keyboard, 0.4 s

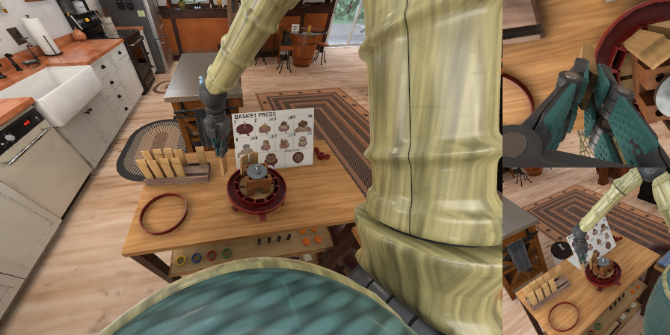R -119 468 544, 0 100 0, 94 1 -34, 8. Base. Camera 706, 0 72 69, 100 0 0

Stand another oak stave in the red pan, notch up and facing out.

> d48 f6 s18 e1 x8
